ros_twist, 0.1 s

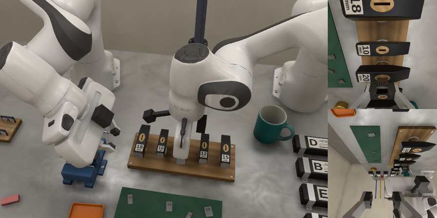R 447 -191 206, 4 66 -75, -100 6 0, 34. L 345 -28 101, 0 -2 -100, -100 7 0, 19. Camera 877 -31 784, -68 -7 -73, -9 100 0

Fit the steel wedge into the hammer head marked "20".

right_twist: {linear: {x: 0.000, y: 0.000, z: 0.000}, angular: {x: 0.00, y: 0.00, z: 0.00}}
right_gripper: {position: 0.034}
left_twist: {linear: {x: -0.001, y: -0.001, z: -0.012}, angular: {x: 0.00, y: 0.00, z: 0.00}}
left_gripper: {position: 0.000}
